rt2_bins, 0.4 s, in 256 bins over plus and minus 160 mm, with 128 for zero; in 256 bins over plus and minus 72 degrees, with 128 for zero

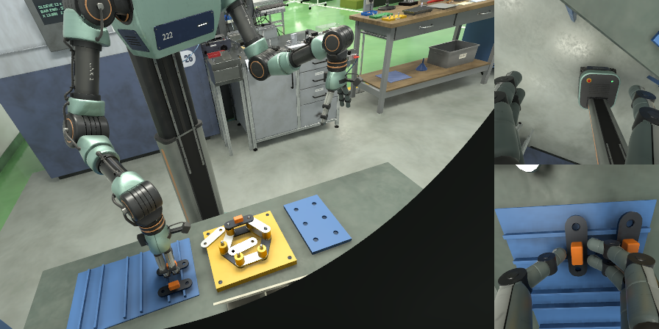R 392 -421 35, -1 0 -100, 86 -51 0, 25, tips 0 -22 145, 12 21 146, -12 21 146. L 497 260 210, 0 0 -100, 0 -100 0, 126, tips 0 75 145, 12 -74 147, -12 -74 147. Base. Camera 937 -578 680, -61 55 -58, 73 67 -14

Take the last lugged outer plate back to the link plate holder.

0 128 128 132 128 128 128 193 128 130 127 128 127 128 128 127 128 128 128 128 128 128 128 0 128 128 128 128 128 128 128 128 128 128 128 128
